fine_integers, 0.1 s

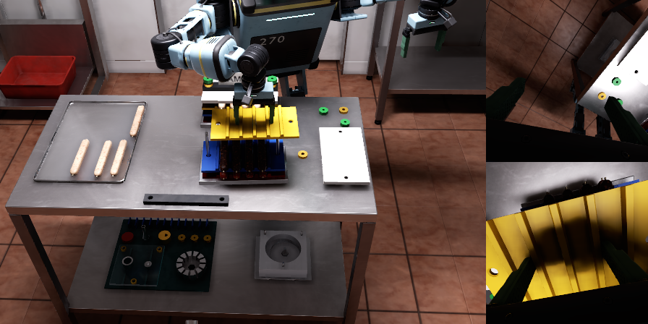R 547 -222 200, 0 0 -100, -21 -98 0, 91. L 452 342 293, 1 0 -100, 7 -100 0, 110. Base. Camera 1788 -500 1228, -71 14 -69, 22 98 -3
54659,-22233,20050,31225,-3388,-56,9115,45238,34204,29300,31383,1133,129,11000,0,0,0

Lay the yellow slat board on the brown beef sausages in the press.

53958,-25743,19250,31191,-3354,-116,7000,45234,34231,29163,31388,1136,101,11000,2,0,1
